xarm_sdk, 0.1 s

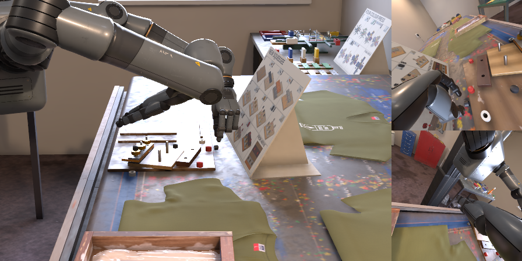R 321 -350 191, -2 4 -100, -51 86 5, 28, tips 58 103 74, 33 143 96, 6 153 101, -22 145 97. L 636 34 46, -10 4 -99, 5 100 3, 10, tips 17 -28 124, 25 -65 125, 6 -44 75, -13 -40 67. Base. Camera -85 -1615 657, 35 88 -32, 93 -37 0
right.set_servo_cartesian([321.3, -350.3, 190.7, 177.3, 0.3, -149.6])
right.set_gripper_position(250)
right.move_thumb(58.2, 103.2, 73.7)
right.move_index(33.3, 142.9, 96.4)
right.move_middle(5.6, 153.2, 101.1)
right.move_ring(-21.9, 144.7, 96.9)
left.set_servo_cartesian([636.2, 33.6, 46.2, 178.2, -6.0, 177.2])
left.set_gripper_position(88)
left.move_thumb(16.6, -27.8, 123.7)
left.move_index(25.1, -64.8, 125.0)
left.move_middle(5.6, -43.6, 75.0)
left.move_ring(-13.1, -40.3, 66.6)
base.move(0.0, 0.0, 0.0)

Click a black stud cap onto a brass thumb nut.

right.set_servo_cartesian([321.4, -350.3, 190.6, 177.3, 0.3, -149.6])
right.set_gripper_position(254)
right.move_thumb(58.7, 103.1, 73.7)
right.move_middle(5.6, 154.1, 101.0)
right.move_ring(-21.8, 144.6, 97.0)
left.set_servo_cartesian([633.2, 34.1, 29.1, 178.2, -6.0, 176.7])
left.move_thumb(17.0, -27.9, 123.7)
left.move_index(24.8, -65.0, 125.0)
left.move_middle(5.6, -43.6, 75.4)
left.move_ring(-13.1, -41.0, 66.7)
